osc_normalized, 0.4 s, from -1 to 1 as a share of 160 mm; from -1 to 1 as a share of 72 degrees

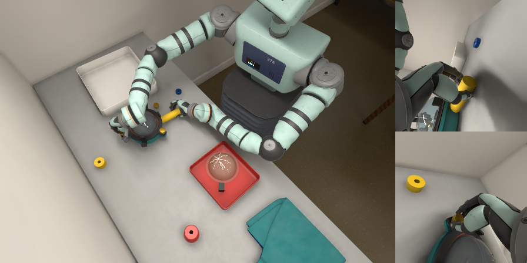R 655 -280 88, 0 1 -100, 29 -96 -1, 18, tips 15 24 104, 18 55 106, 3 55 105. L 410 -214 23, 36 -40 -84, 19 92 -35, 25, tips 14 -20 104, 19 -58 105, 5 -58 105. Base. Camera 816 269 979, -37 -31 -88, -66 75 1

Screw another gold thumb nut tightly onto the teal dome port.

[0.001, -0.003, -0.003, 0.002, -0.003, 0.041, 0.59, 0.004, -0.096, 0.025, 0.003, 0.072, 0.021, -0.003, 0.049, 0.014, 0.000, 0.000, 0.000, 0.000, 0.000, 0.000, 0.74, 0.000, 0.000, 0.000, 0.000, 0.000, 0.000, 0.000, 0.000, 0.000, 0.000, 0.000, 0.000]
